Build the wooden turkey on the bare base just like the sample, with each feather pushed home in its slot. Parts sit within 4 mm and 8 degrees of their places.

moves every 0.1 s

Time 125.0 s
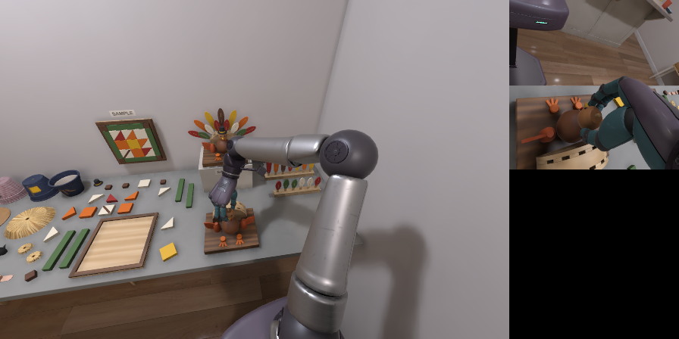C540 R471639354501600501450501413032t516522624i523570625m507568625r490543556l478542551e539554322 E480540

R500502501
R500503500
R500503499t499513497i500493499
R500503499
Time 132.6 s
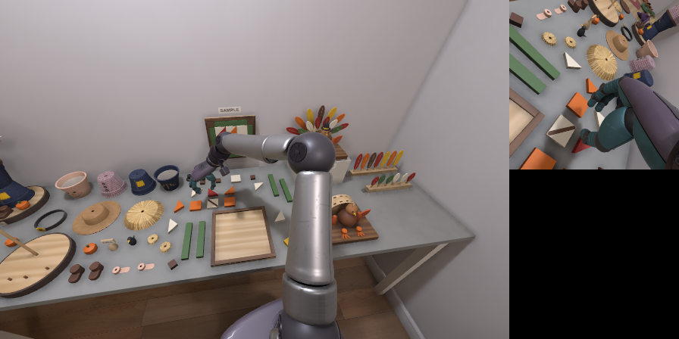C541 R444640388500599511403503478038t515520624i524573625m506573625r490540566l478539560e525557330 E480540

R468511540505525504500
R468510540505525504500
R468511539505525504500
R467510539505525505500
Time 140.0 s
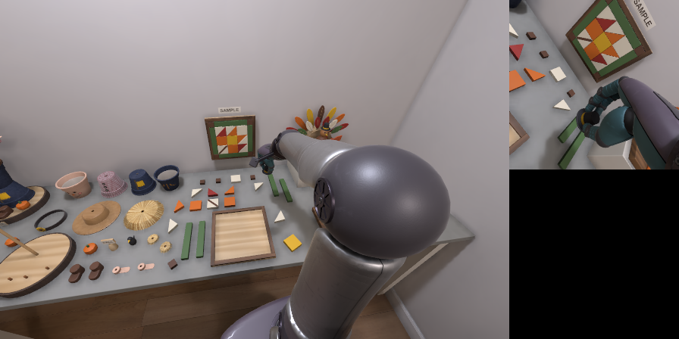C541 R512613388511598519454488588016t515530624i524561625m506562625r490543556l478542551e523530275 E480540

R567501473499508499500
R567502474499509499500
R566503474500509499500
R566505473500508500500
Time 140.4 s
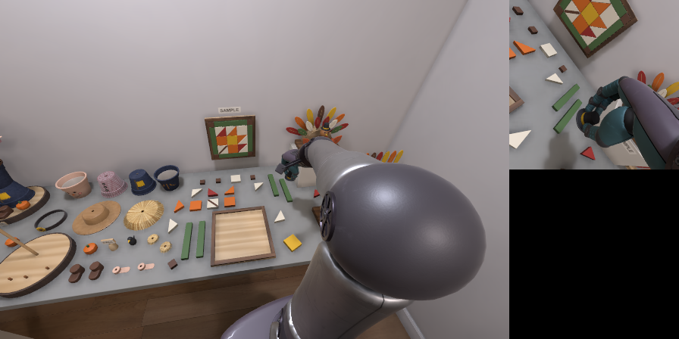C540 R533614379513598517462489592016t515530624i524561625m506562625r490543556l478542551e522530268 E480540

R566506473500508500500
R566508473500508500500
R566509474500508499500
R566509474500508499500
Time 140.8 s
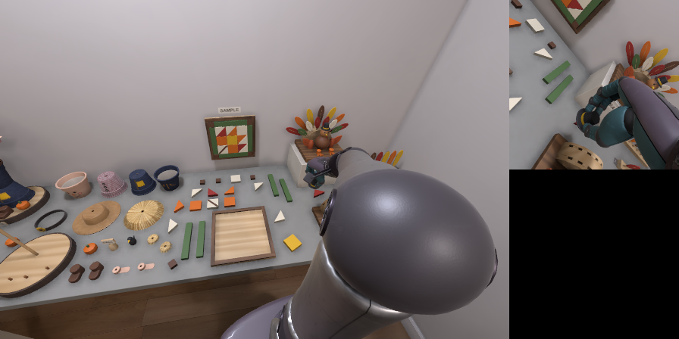C540 R554616371514598516470489595016t515530624i524561625m506562625r490543556l478542551e521530267 E480540

R566509474500508499500
R565509474500508500500
R562511475500508500500
R556513478500507499500
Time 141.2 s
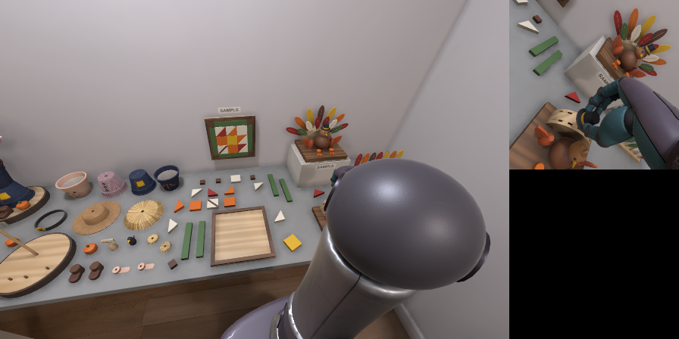C540 R575619362516598515479489597016t515530624i524561625m506562625r490543556l478542551e524530271 E480540

R541518483499505499500
R525520490
R512516495
R504510498500501500500
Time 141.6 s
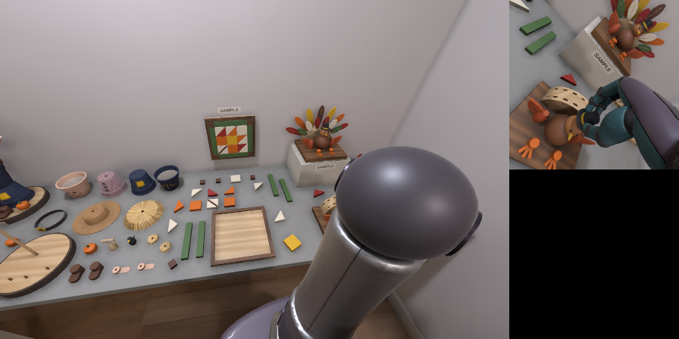C540 R585625358517598513483490598016t515530624i524561625m506562625r490543556l478542551e528530276 E480540

hold
hold
hold
hold
R502501502500500499500
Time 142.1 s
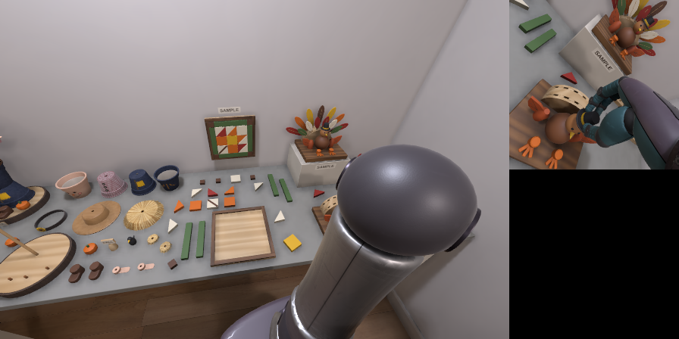C540 R586626358517598513484490598016t515530624i524561625m506562625r490543556l478542551e528531277 E480540

R504502503
R505504504501501499500
R503504502
R501503501
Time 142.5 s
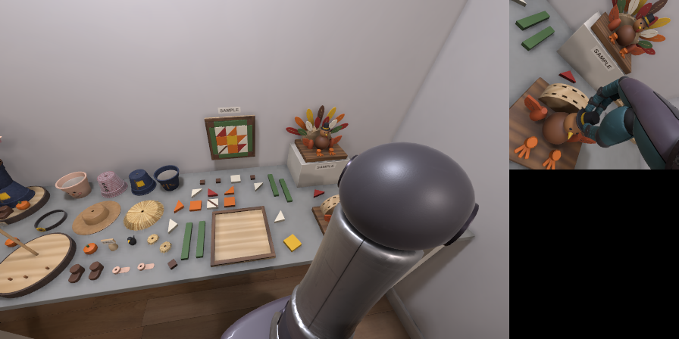C540 R587628359518597514484489598016t515530624i524561625m506562625r490543556l478542551e529531278 E480540

R500503499
R500504499
R500505499t500509498
R500506500
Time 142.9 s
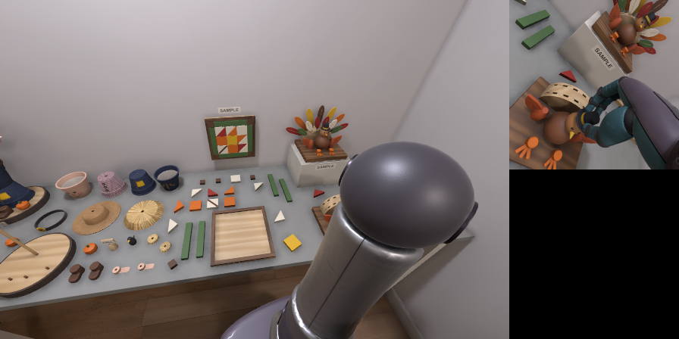C540 R587629359518597514484489598017t515530624i524561625m506562625r490543556l478542551e530531279 E480540

R500507500
R500507499
R500506499
hold
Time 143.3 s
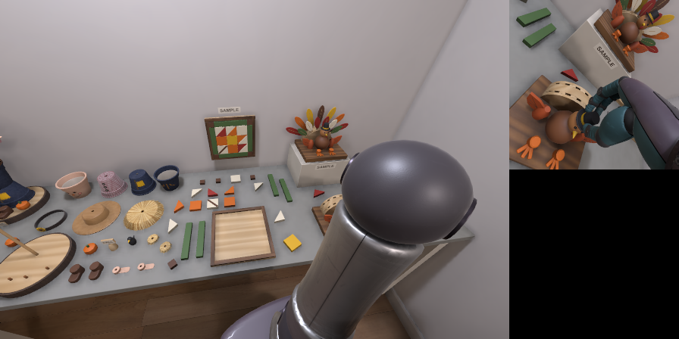C540 R587631359518597514485489598016t515530624i524561625m506562625r490543556l478542551e531531280 E480540

R500502500
hold
Rt501511497m500494498
Rt501513497i499495499
Rt501513496m500493497
Rt501507498i499498499m500496498
R500500500t500499500i500500499m499500500
Rt500497500i500502500m500502500
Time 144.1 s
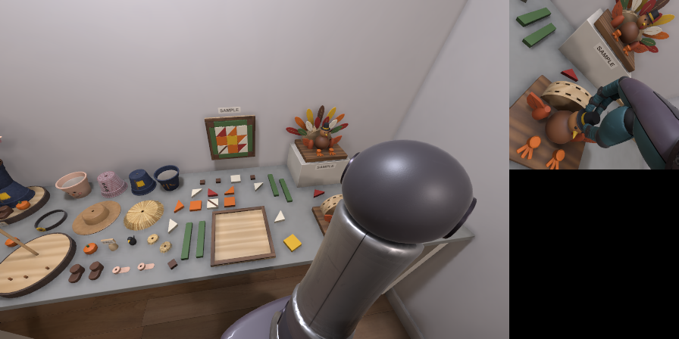C540 R587631359518597514485489598018t515529624i524561625m506562625r490543556l478542551e531531280 E480540

Rt500496500i500504500m500504500
Rt500493500i500509500m500509500r500499502l500499501
Rt500495500i500508500r500496504l501497503
Rm500504500r500499505l500499504
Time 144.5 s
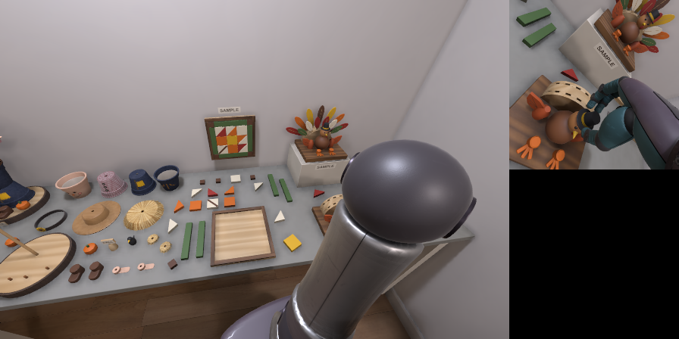C540 R587631359518597514484489598033t514523624i524570625m506571625r490541559l478540553e531531280 E480540

Rr500499503l500500505
R499498499t501500500r500501505l501499504
R498493498l501499504
R496485498t500506500i500496500m500495500r500499504l501499503
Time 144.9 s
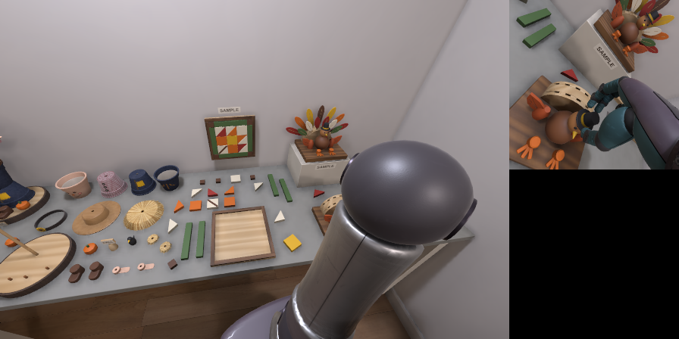C540 R587630359518597514484489598033t515523624i524571625m506571625r490541564l479539558e530531279 E480540

R492475499t500505500
R486470502499500501500t500505500i500496500m500495500
R473475513499500502500t500501500m500499500r500500501
R462485524498500503500t500504499m500498499r500501500
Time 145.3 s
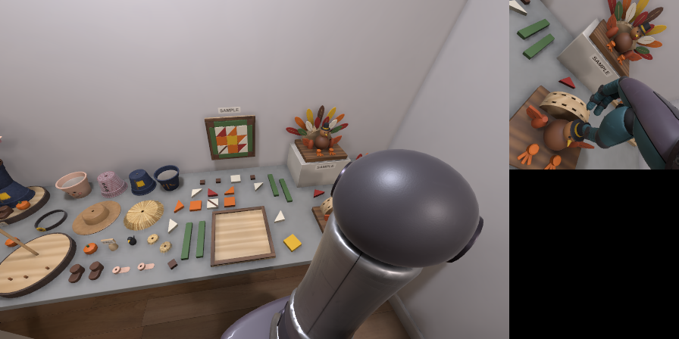C540 R581622361517598513485489598023t515528624i524566625m506565625r490540566l479539559e526530274 E480540

R453494534498500504500t500502500i500497500m500499500
R450497538499500504500t500503500i499499500m500498500
R449499538499500505500t501507498i499497499m500496499r500500498l500500498
R451499537499500505500t500501500i500499500m500499500r500499500l501500500
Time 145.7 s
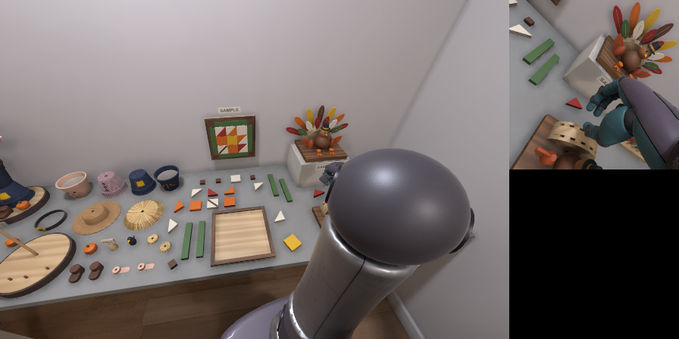C540 R566621373513599511485491598014t516533623i523564625m506562624r490541565l479539559e525530275 E480540

R458500531499500504500t500498501m500501501l500500501
R467499524499500503500t499496501m500502501l500500501
R480500514r500500501
R490499507
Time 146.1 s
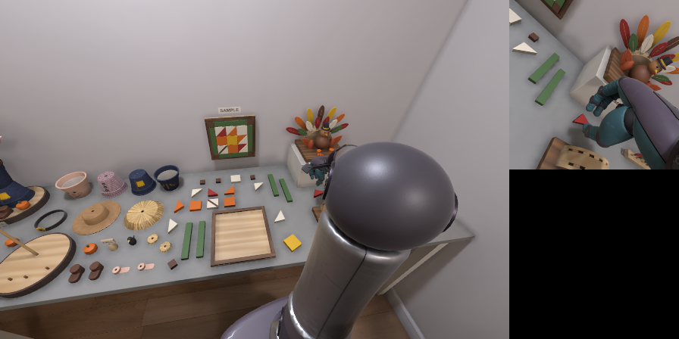C541 R556621380509599510485491599019t515530624i524564625m506564625r490540566l479539560e525530278 E480540

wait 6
R501500499
hold
hold
hold
B500499500
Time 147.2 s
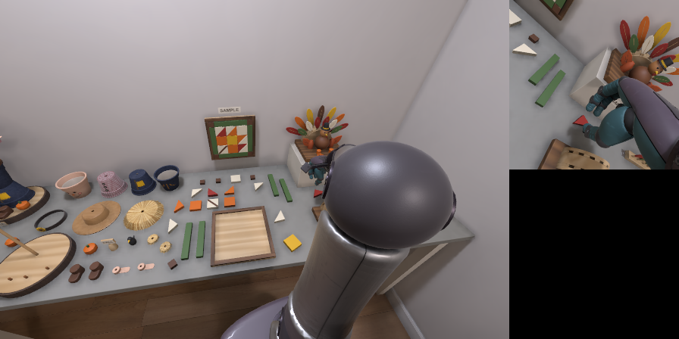C541 R555621381509599510485491599019t515530624i524564625m506564625r490540566l479539560e525531278 E480540

B499495500
B496488500
B493479500
B491469499
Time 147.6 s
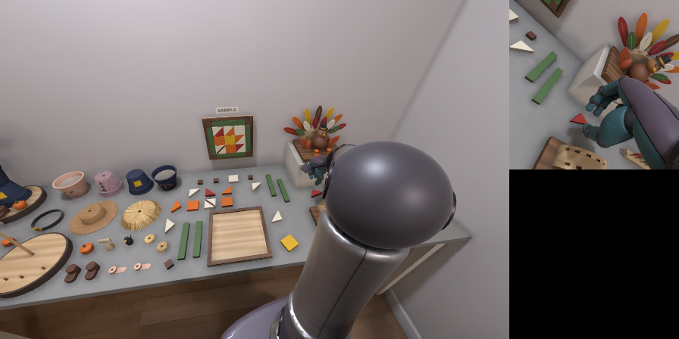C540 R561626383509599510484491598019t515530624i524564625m506564625r490540566l479539560e533535280 E480540

B489461499
B487454499
B485448499
B483443499
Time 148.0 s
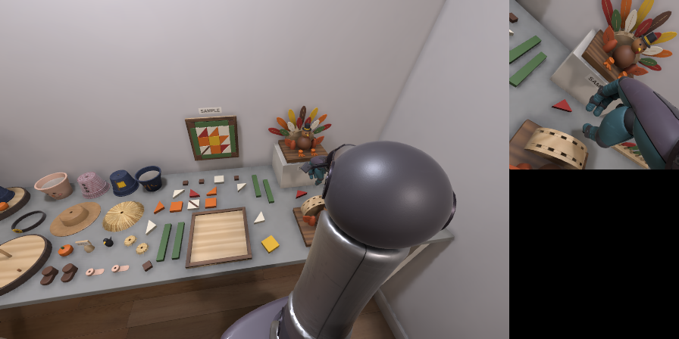C541 R560628381509599510486491599019t515530624i524564625m506564625r490540566l479539560e530537279 E480540

B482438499
B481435499
B480432499
B480431499
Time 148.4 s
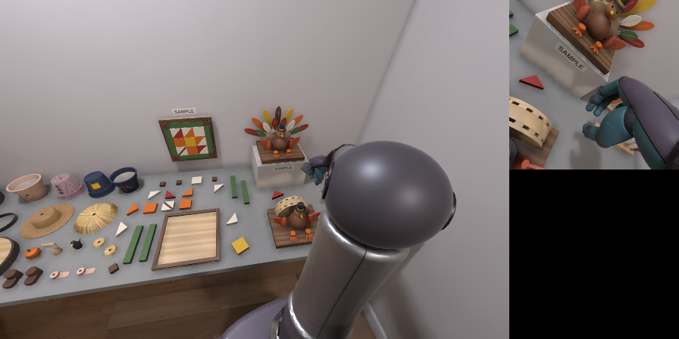C540 R562625384509599510484491598019t515530624i524564625m506564625r490540566l479539560e533535281 E480540

B480432499
B480433499
B481436499
B482439499
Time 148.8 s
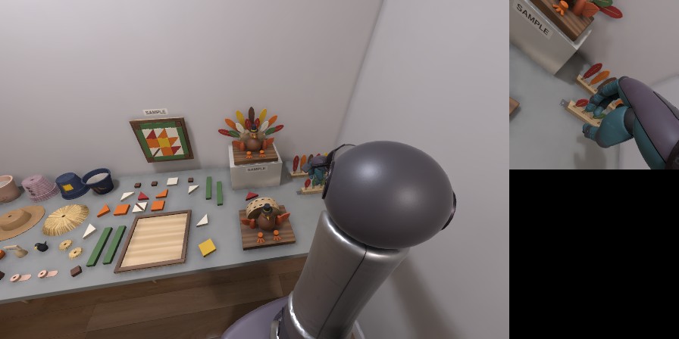C540 R561623384509599510484491598019t515530624i524564625m506564625r490540566l479539560e532532281 E480540

B484444499
B485450499
B487457499
B490464499
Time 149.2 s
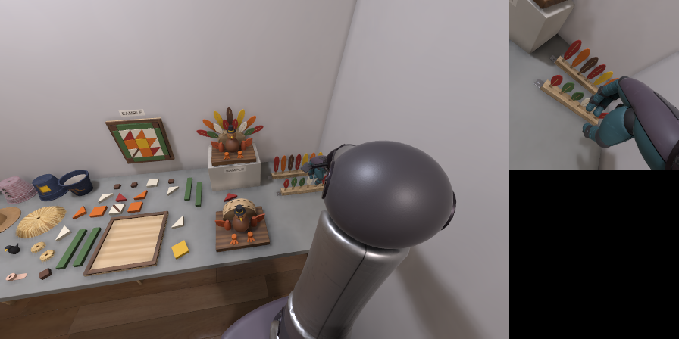C540 R561626385509599510484491598019t515530624i524564625m506564625r490540566l479539560e531535282 E480540

B492472499
B495481499
B497490500
hold
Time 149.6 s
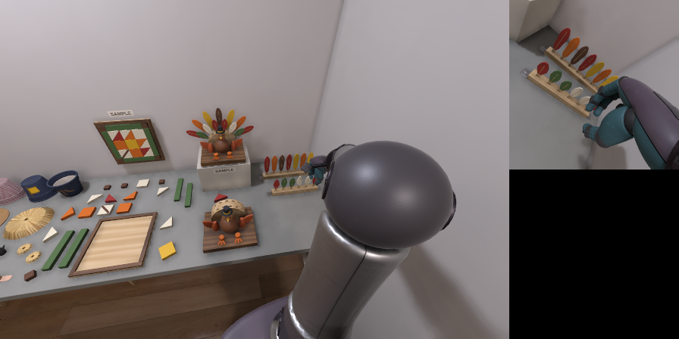C540 R559624383509599510483491598019t515530624i524564625m506564625r490540566l479539560e531534280 E480540

hold
hold
hold
hold
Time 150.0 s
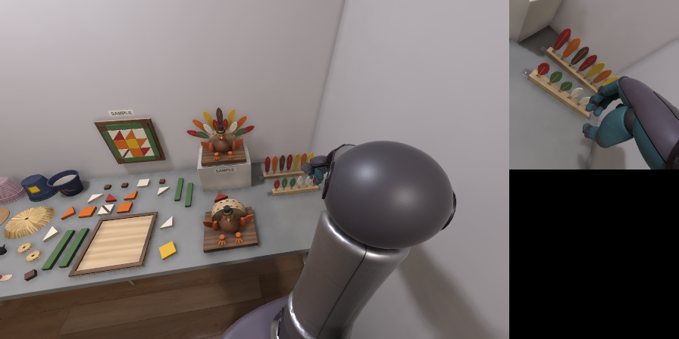C540 R559624382509599510484491598019t515530624i524564625m506564625r490540566l479539560e531534280 E480540

R491503506500500501500
R481507513500500502500
R466512524499500503500
R456516533499499504500
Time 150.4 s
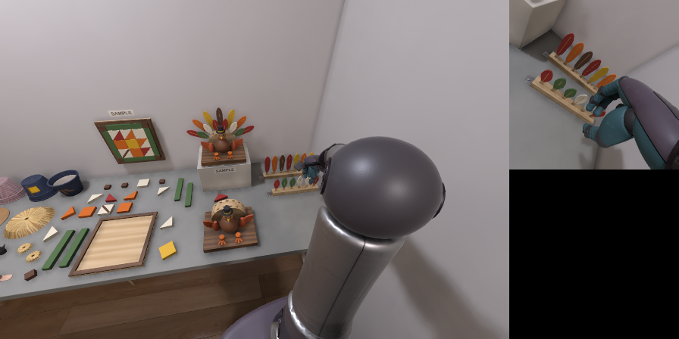C540 R553627387507599510484492598019t515530624i524564625m506564625r490540566l479539560e531534282 E480540

R448519538498499505500
R445520541498499505500
R445521540499500505500
R448522538499500504500
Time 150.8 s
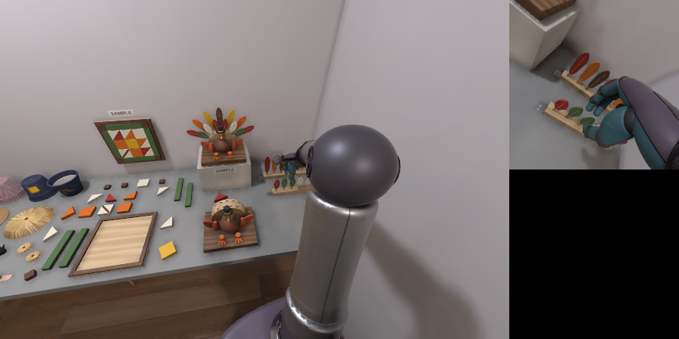C540 R535634400501600507483493598019t515530624i524564625m506564625r490540566l479539560e530537294 E480540

R460524528500500503500
R475525517500500502500
R488519508
R496510502500500501500
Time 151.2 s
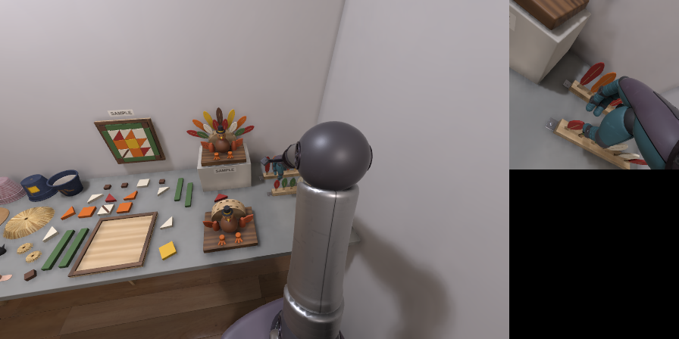C540 R527641406499600507484493598019t515530624i524564625m506564625r490540566l479539560e529540303 E480540

hold
hold
R500500499
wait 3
R500499499
hold
hold
R500504497
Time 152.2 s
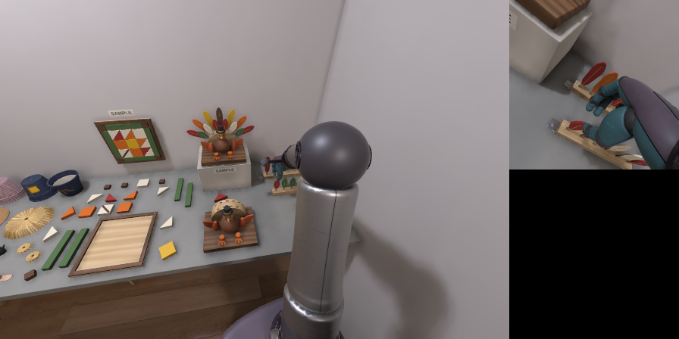C540 R526641406499600507483493598019t515530624i524564625m506564625r490540566l479539560e529541304 E480540

R500510494
R500518494
R501522496
R500523498
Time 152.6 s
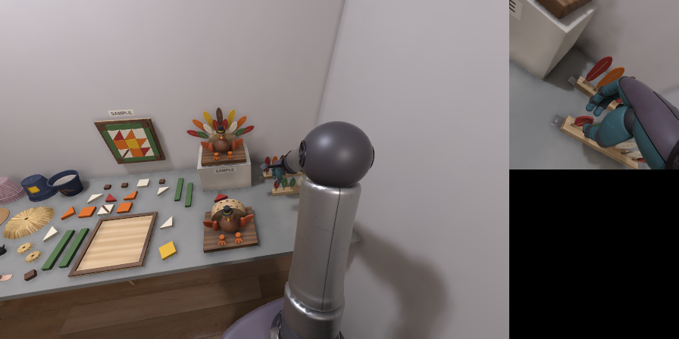C540 R526647405499600507483493598019t515530624i524564625m506564625r490540566l479539560e531541306 E480540

R500521498
R500514499
R501507499
hold
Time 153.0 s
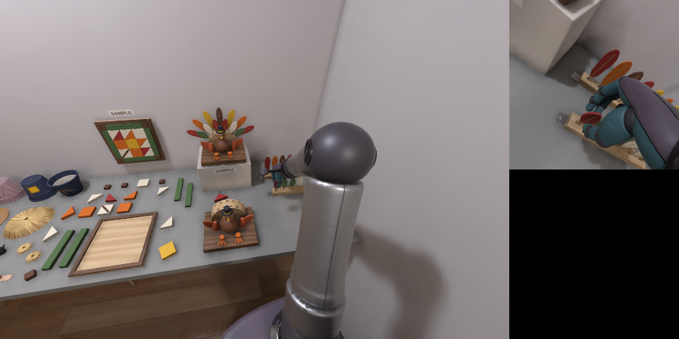C540 R526651404499600507483493598019t515530624i524564625m506564625r490540566l479539560e534543308 E480540

hold
hold
Rt500505500i500496500m500495500
hold
Ri500496500m500495500
